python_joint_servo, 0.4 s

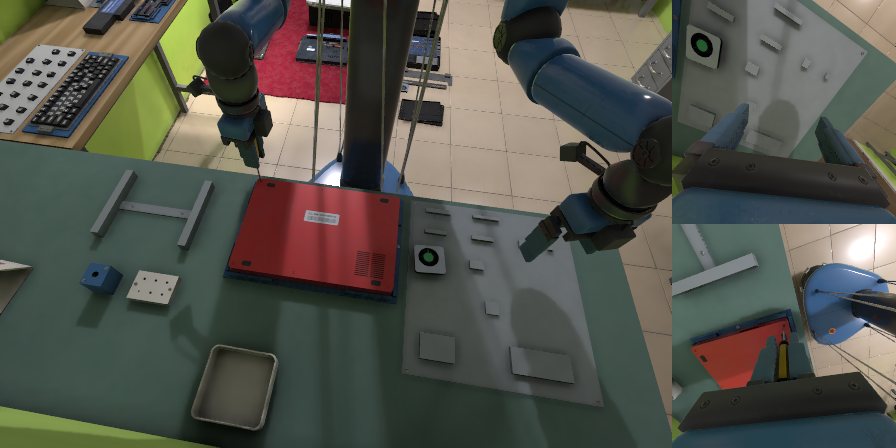R joints -2 -13 117 0 -104 -82, 351 -206 102, 0 0 -100, -99 10 0, 18. L joints 17 11 97 0 -108 0, 480 339 136, 0 0 -100, -30 95 0, 94. Torso joints 787. Base. Camera 794 19 633, -51 -7 -86, -16 99 2
right.servo_j([-0.033, -0.228, 2.041, 0.001, -1.814, -1.435])
right.gripper.move(0.018)
left.servo_j([0.300, 0.187, 1.692, 0.001, -1.878, 0.003])
left.gripper.move(0.094)
torso.move(0.787)
base.move(0.000, 0.000, 0.000)

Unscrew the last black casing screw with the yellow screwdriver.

right.servo_j([-0.034, -0.227, 2.040, 0.000, -1.813, -0.542])
right.gripper.move(0.000)
